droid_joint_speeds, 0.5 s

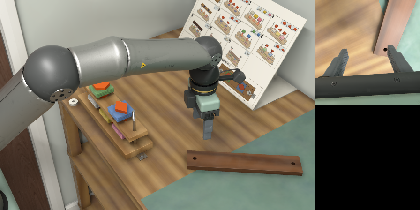R joints 40 40 42 79 -28 69 23, 621 -152 911, 3 -1 -100, -33 -94 0, 72. Torso joints 397. Camera 90 -766 1662, 41 64 -65, 84 -54 0

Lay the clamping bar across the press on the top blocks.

[-0.13, 0.54, -0.20, -0.90, -0.06, 0.33, 0.12, 0.34, 0.000]
